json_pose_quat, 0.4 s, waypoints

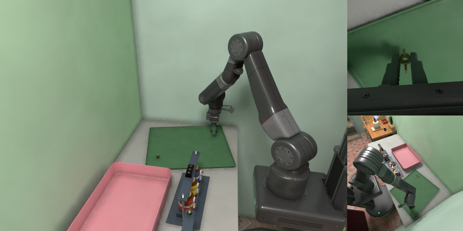R 373 -385 49, 0 0 -100, 0 100 0, 16. Base. Camera 313 818 795, 21 -86 -48, -97 -22 -3
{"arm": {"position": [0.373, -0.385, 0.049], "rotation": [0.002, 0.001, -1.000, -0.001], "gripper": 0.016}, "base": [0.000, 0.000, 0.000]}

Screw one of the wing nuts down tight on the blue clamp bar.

{"arm": {"position": [0.382, -0.305, 0.110], "rotation": [0.002, 0.202, -0.979, 0.001], "gripper": 0.000}}
